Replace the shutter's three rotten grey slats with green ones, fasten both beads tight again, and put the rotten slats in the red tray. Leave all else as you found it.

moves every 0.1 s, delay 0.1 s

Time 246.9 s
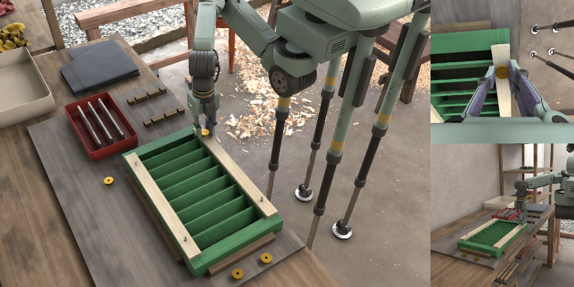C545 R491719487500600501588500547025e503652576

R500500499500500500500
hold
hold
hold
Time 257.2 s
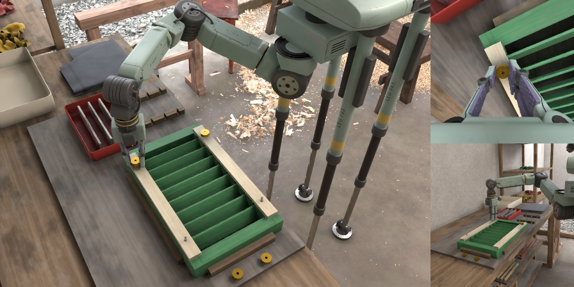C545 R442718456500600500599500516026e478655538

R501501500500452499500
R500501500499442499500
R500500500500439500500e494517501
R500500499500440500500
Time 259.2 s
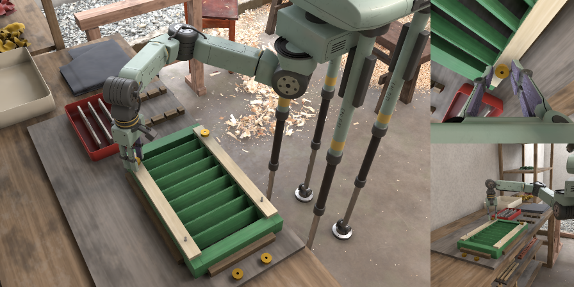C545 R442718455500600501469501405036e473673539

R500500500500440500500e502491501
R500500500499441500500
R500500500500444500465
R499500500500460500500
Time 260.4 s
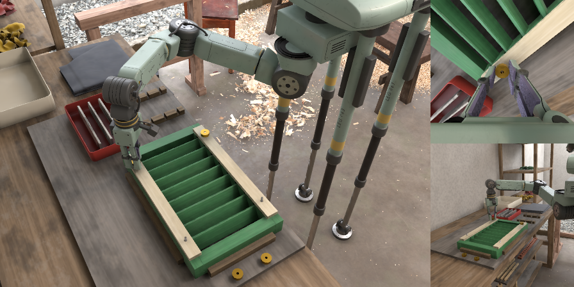C545 R442718456500600500481500402026e474669539

R500500499501560500500
R500500499501560500500
R500500499501561500500
R500500499500561501500
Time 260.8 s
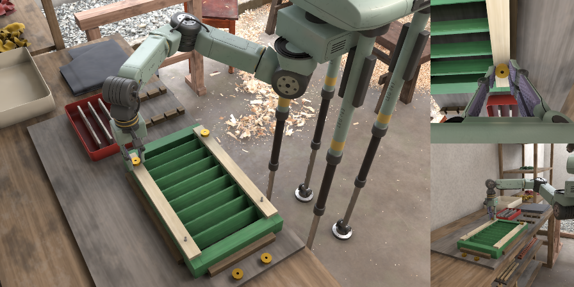C545 R442719456501600500407501464026e475665539

R500500499500560501500
R500500499501560500500
R500500499501561500500
R500500499500561501500e500498499
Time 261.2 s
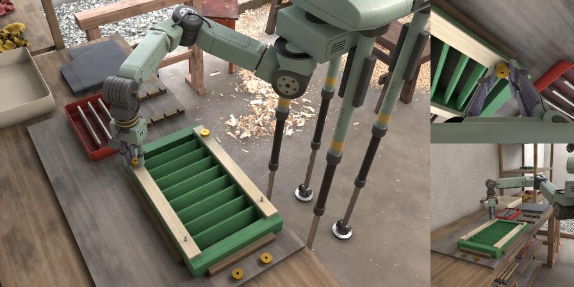C545 R442719456501600501413500550026e477659539

R499500499500561501500
R499500499501560501500e499502499
R499500499501560501500e499502499
R499500499501561501500
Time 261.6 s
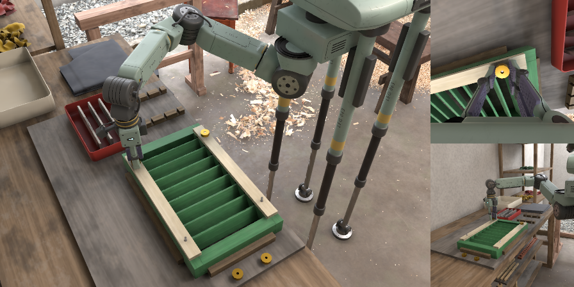C545 R442719456501600500485500599026e477658539

R499500499501562501500e499501498
R499500500501561501500
R499500500500560500500e499502499
R499500500501561500500e499503500
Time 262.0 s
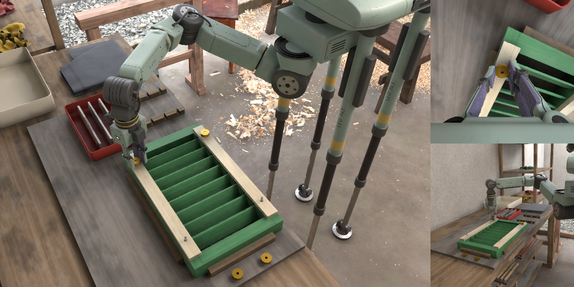C545 R442719455500600500569500572026e477658539

R499500500501556500500
R500500500500536500500
R500500500500514500500
hold
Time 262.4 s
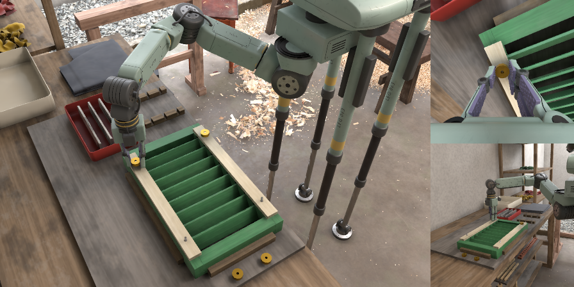C545 R442719455500600500599500516026e477657538

hold
R500500500500475500510
R500500500500450500500
R500500500500442500500
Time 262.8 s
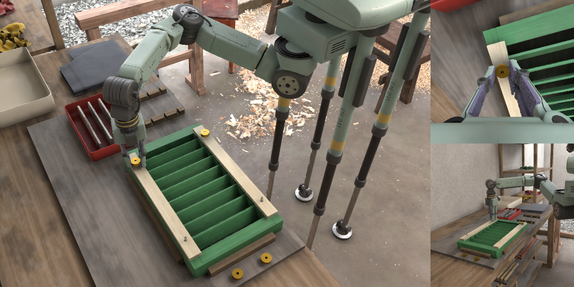C545 R442719455500600500592500539029e477658539

R500500500500440500500
R500501500500440500500e495516500
R500500500500439500500
R500500500500440500500
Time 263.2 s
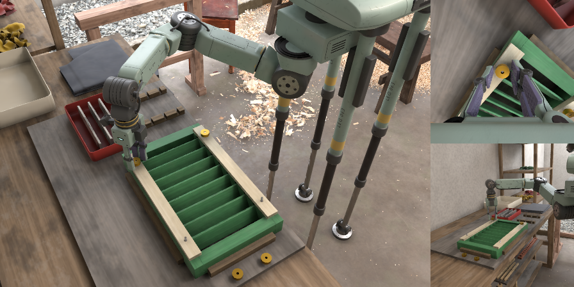C545 R442719455500600500528500596036e475664539

R500500500500440500500
R500500500500441500500
R500500500500440499500
R500500500500441499500
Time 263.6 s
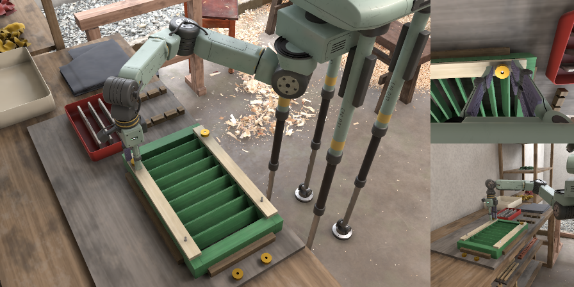C545 R442719455500600500443500582036e474668539

R500500500500441500500
R500500500500440500500
R500500500500440500500
R500500500500440500500
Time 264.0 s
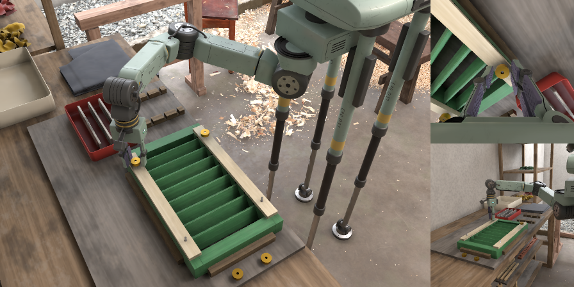C545 R442719455500600501400500508036e473672539

R500501500500440500500e501496501
R500501500500440499500
R500499501500440499500
R500500500500440499500
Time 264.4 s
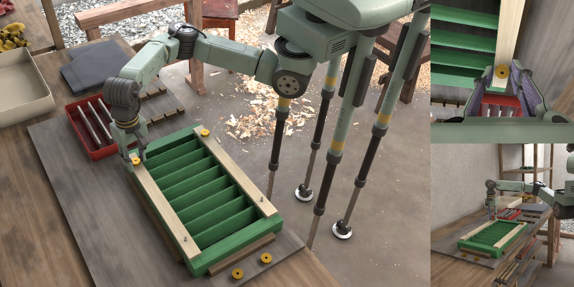C545 R442719455500600501431501428036e473672539

R500500500500439500500e500503501
R500500500499440500500e502493502
R500500500500440500500
R499500500500441500500
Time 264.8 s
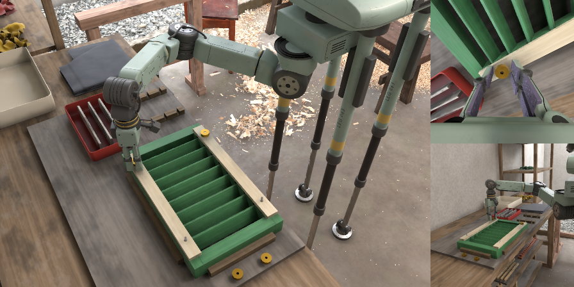C545 R442719456500600500514500401036e473672539

R500500499500445499465
R500500500500462500500
hold
R500500500500518500500
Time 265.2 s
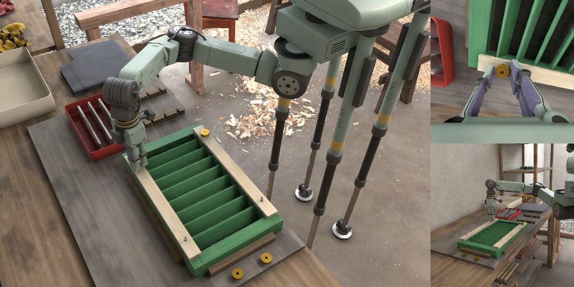C545 R442719455500600500572500430029e473674538

R500500499500545500500
R500500499500558500500
R500500499500561500500
R500500499500560500500
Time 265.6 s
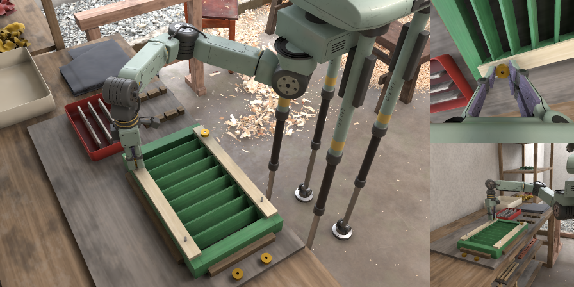C545 R442719456500600501515501401026e473672539

R500500499500561501500
R500500499500561501500
R500500499500562500500
R500500499500560500500
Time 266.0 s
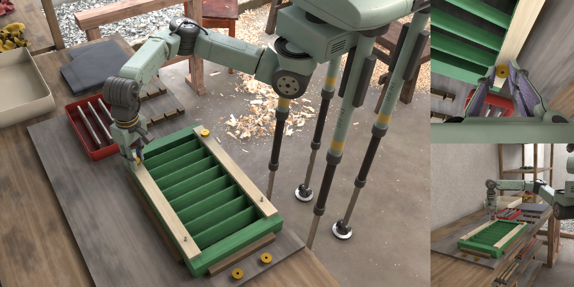C545 R442719456500600500432501427026e474668539

R500500499500560501500
R499500499500562501500
R499500499500561500500
R499500499500561500500
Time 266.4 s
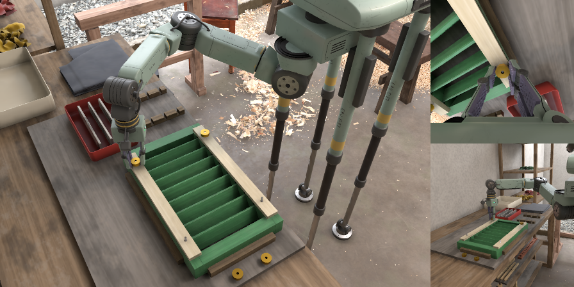C545 R442719456501600500400501508026e476663539

R499500499501560501500
R499500499501560501500
R499500500501560501500e500498499
R499500500500561501500
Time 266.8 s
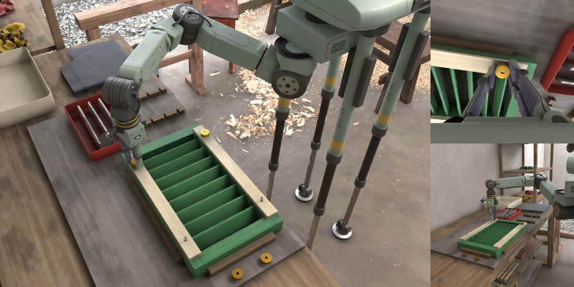C545 R442719455501600500444500583026e477658538

R499500500501561501500e500501500
R499500500501562501500e499502499
R499500500501561500500
R500500500501560500500e500501500
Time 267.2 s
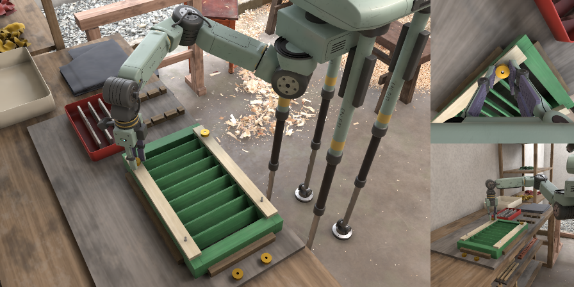C545 R442719455501600500530500595026e477659539

R500500500501561500500
R500500500501560500500e502493498
R500500500501556500500
R500500500501536500500
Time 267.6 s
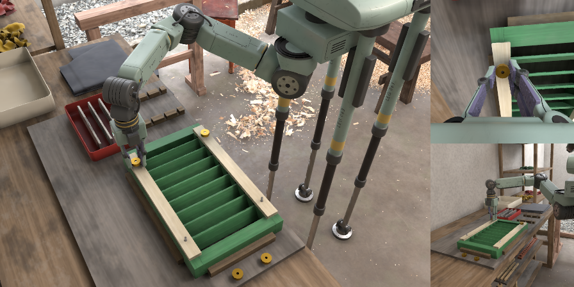C545 R442719455500600500593500536026e477657538

R500500500500513500500
R500500500500502500500
hold
R500500500500496500510
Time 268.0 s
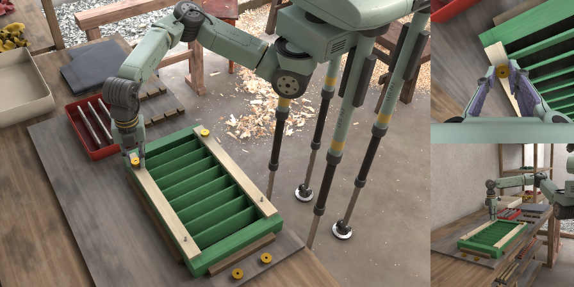C545 R442719455500600500599500516026e478655538

R500500500500475500500
R500500500500453500500
R500500500500442500500
R500500500500441500500
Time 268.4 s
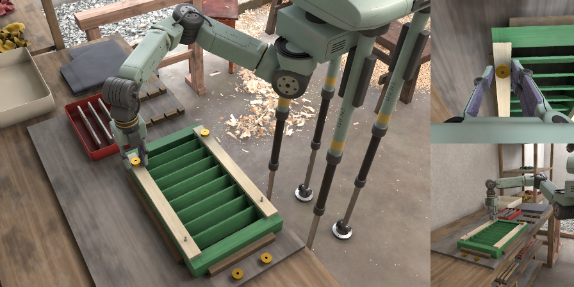C545 R442719455500600500581500558036e477657538

R500500500500440500500
R500500500500441499500
R500500500500441499500
R500500500500440500500
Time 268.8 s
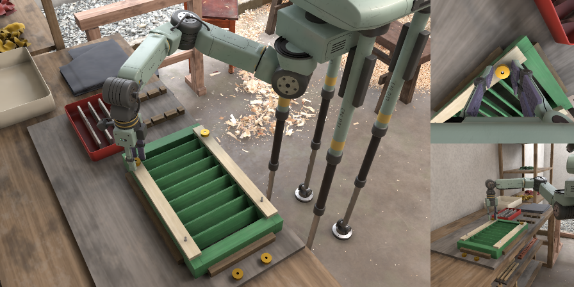C545 R442719455501600501506499600036e476662539

R500500500500441500500
R501500500500441500500e497514501
R500501500500441500500
R500500500500441499500
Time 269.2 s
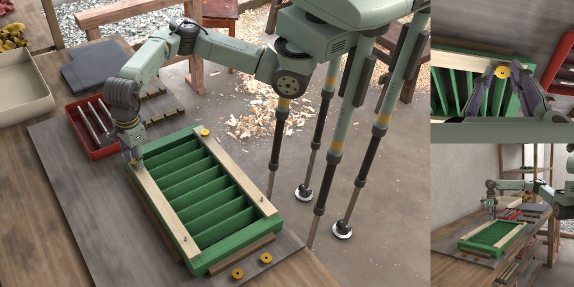C545 R442719455500600501426500567036e474668539

R500500500500441499500
R500500500500439500500
R500500500500439500500
R500500500500441499500
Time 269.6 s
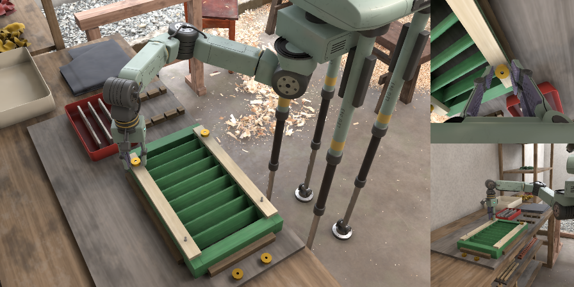C545 R442719455500600501400500496036e473672539

R500500500500440499500e500502501
R500500500499441500500e501494501
R500500500500441500500
R500500500500441500500
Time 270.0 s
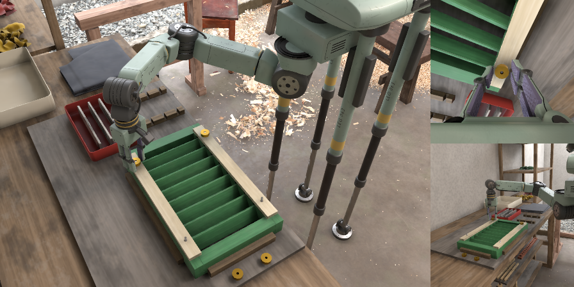C545 R442719455500600500449500414036e473672539

R500501500500440499500
R500500500500440499500e501498501
R500500500500440500500e502492501
R500499500500444500465
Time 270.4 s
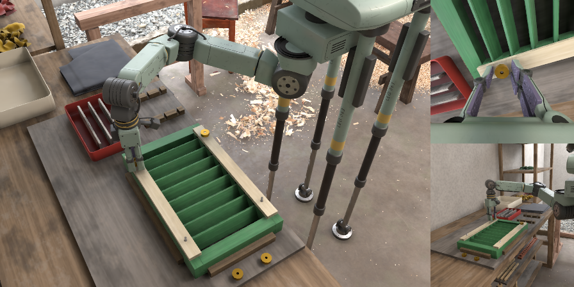C545 R442719455501600501535500406036e473673538

R500500500500461500500
hold
R500500500500518500500
R500500499500546500500
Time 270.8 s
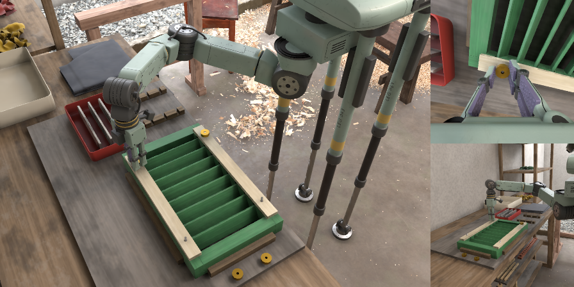C545 R442719456500600501570501429026e473673539

R500500499500559500500
R500500499500562500500
R500500499500561501500
R500500499500561501500
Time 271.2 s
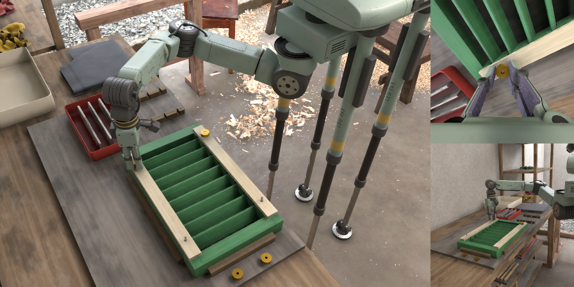C545 R442719456501600501494501400026e474670539

R500500499500563501500
R500500499500563500500
R500500499500562500500
R500500499500561501500
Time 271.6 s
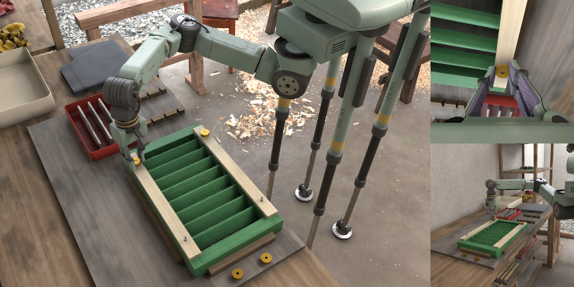C545 R442719456501600500418501443026e475665539

R499500499501562501500
R499500499500561500500
R499500499500560501500
R499500499500562501500e501494498
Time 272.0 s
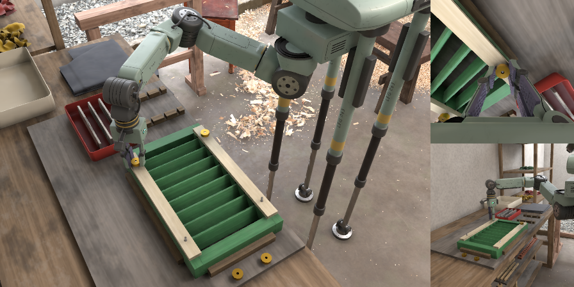C545 R442719456501600501402501518026e477660539

R499500500500561501500e500498500
R499500500500561501500e501497500
R499500500501560501500e500501500
R499500500501561501500
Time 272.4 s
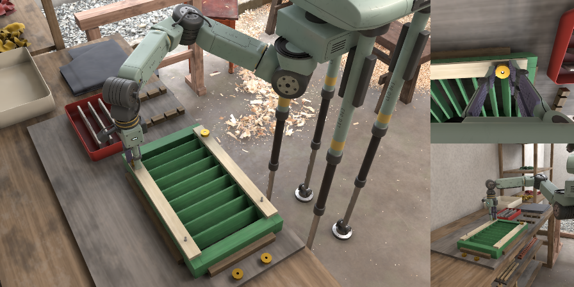C545 R442719455501600500453500588026e477658539

R499500500501561501500e500500500
R500500500501562500500e499502500
R500500500501560500500
R500500500501560500500e500500499
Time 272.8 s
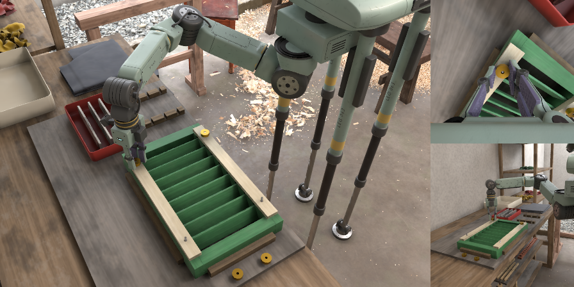C545 R442719455500600500541500591026e477659539

R500500500501561500500e499503499
R500500500501556500500
R500500500500535500500
hold
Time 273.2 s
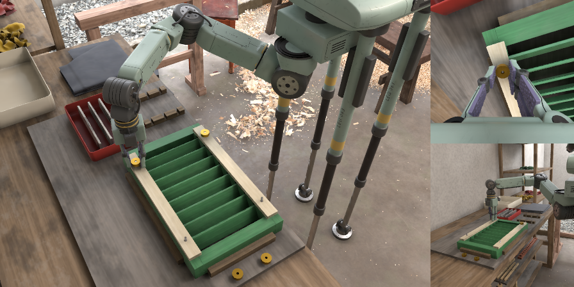C545 R442719455500600500596500527026e477657538

R500500500500502500500
hold
R501500500500496500510
R501500500500475500500
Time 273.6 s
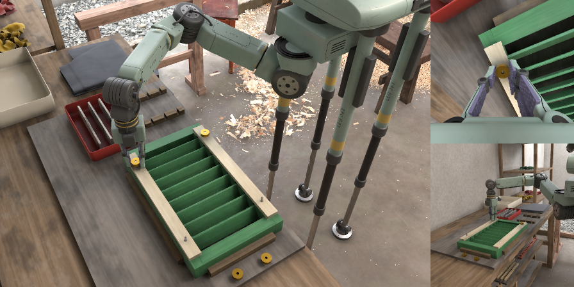C545 R442719455500600500599500516026e478656538

R501500500500453500500
R500500500500442500500
R499500500500441500500
R500500500500441499500
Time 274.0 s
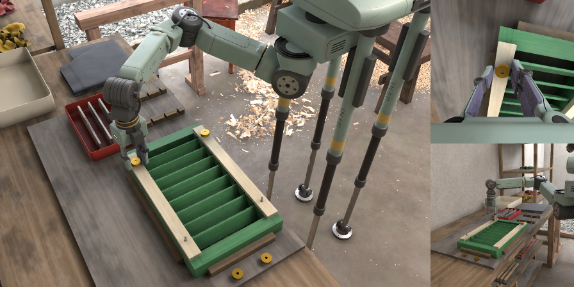C545 R442719455500600500566500575036e477660539

R500500500500441500500
R500500500500440500500
R500500500500440500500
R500500500500440500500e496514499
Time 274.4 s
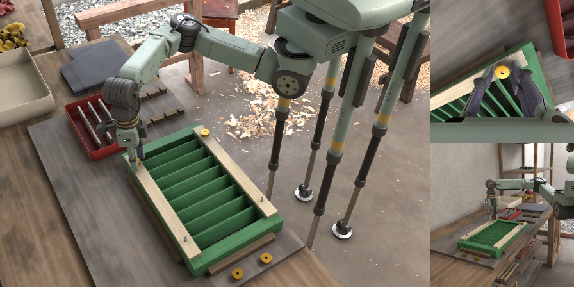C545 R442719455500600500496500600036e475665539

R500501500500440500500
R500501500500440499500
R500500500500441499500
R500500500500440500500
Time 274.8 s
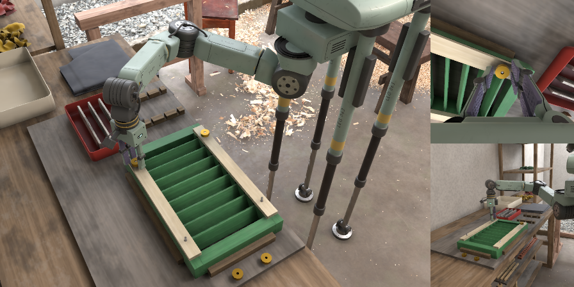C545 R442719455500600500420500559036e474670539

R500500500500441500500
R500500500500441500500
R500500500500440500500
R500500500500439499500e501495500
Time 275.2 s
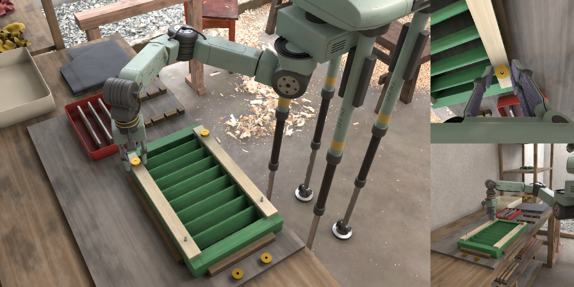C545 R442719455500600501407500464036e473673538

R500500500500441499500
R500499500500440500500
R500500500499440500500
R500500500500440500500
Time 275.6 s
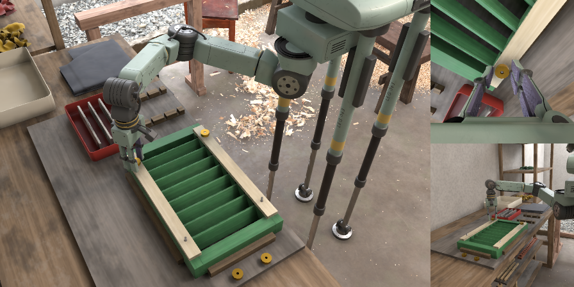C545 R442719455500600501470501405036e473673538

R500500500500441500500e502492502
R500500500500440499500
R500500501500443499465
R500501500500461500500
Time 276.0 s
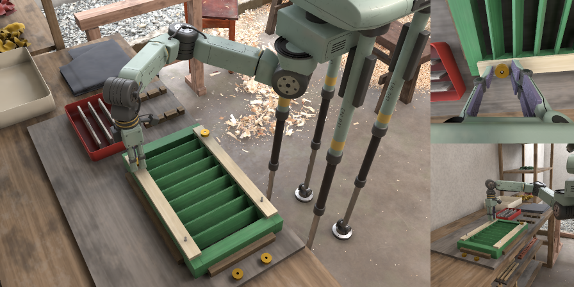C545 R442719455501600500554500416036e473672539

hold
R500499500500518500500
R500500500500546500500
R500500500500558500500
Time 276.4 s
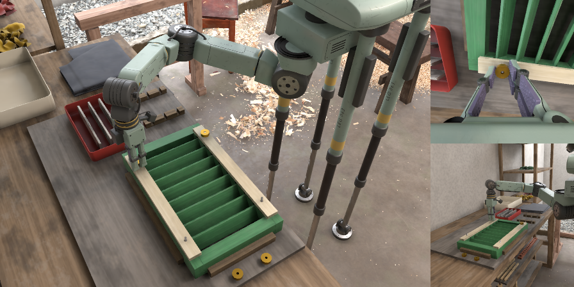C545 R442719456500600500557500418026e473673539

R500500499500561500500
R500500499500562500500
R500500499500561501500
R500500499501561501500
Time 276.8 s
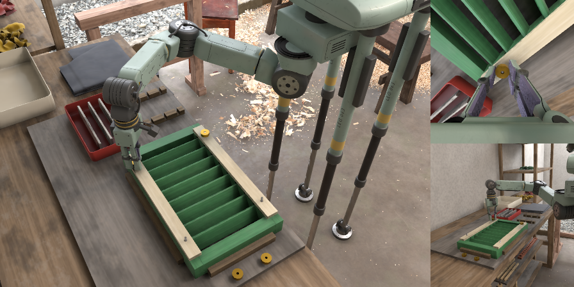C545 R442719456501600500482500402026e474670539

R500500499501560500500
R500500499500561500500
R500500499500560500500
R500500499500560501500
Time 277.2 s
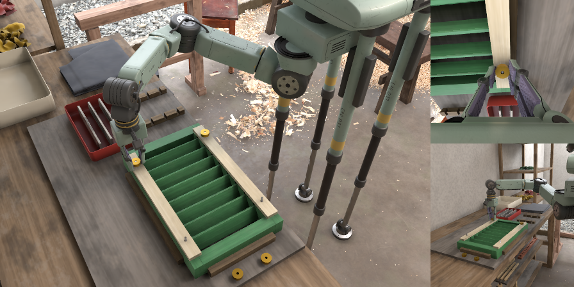C545 R442719456501600500407501463026e475665539

R499500499500561501500
R499500499500560501500
R499500499500561501500
R499500500500562501500e502494499
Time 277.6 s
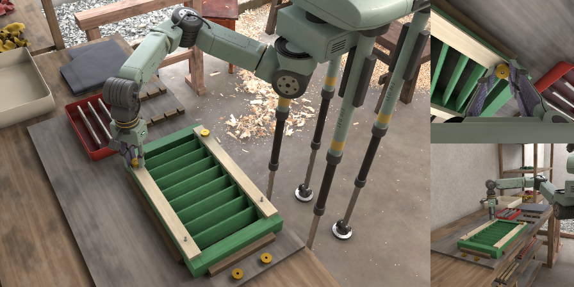C545 R442719456501600500413500550026e476660539

R499500500501561500500
R500500500501560500500e500499499
R500499500500560501500e499503501
R500499500500562501500
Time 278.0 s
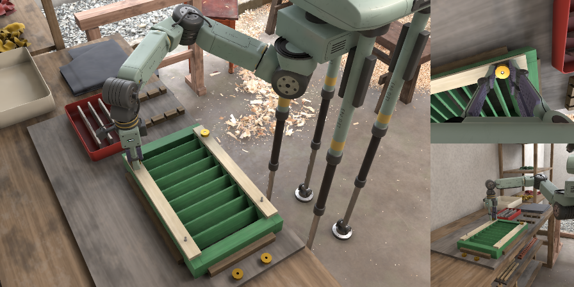C545 R442719455501600500486500599025e477658538

R500499500501560500500e500499499
R500499500501561500500e499502500
R501499500500560500500
R501499499500553501500e501499501
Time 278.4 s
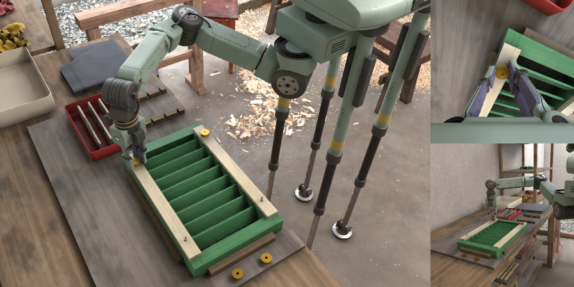C545 R442720456501600501567499574026e477659538

R500499499500542501500e498506500
R500499500500524500500
hold
hold
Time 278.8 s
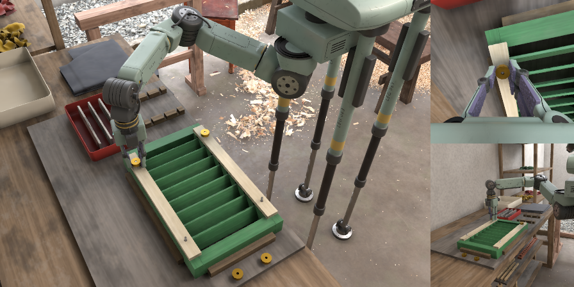C545 R442720456500600501594499534026e477659539

hold
R501498499499510500500
R501498499499518500500
R501498499500515500500
